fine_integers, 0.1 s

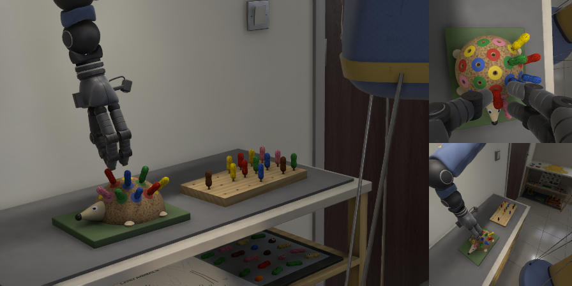R 691 -194 956, -22 5 -97, -73 65 20, 18, tips 0 -22 177, 15 17 177, -15 20 178. Base. Camera 53 1146 1357, 28 -93 -25, -96 -28 -3
69096,-19418,95561,12196,-26869,-2008,1809,0,-2200,17734,1517,1701,17700,-1517,2017,17791,0,0,0

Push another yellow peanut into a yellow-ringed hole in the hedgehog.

66018,-24108,95726,12115,-27429,-2474,1863,0,-2100,17634,1517,1847,17789,-1517,1965,17792,2,6,9
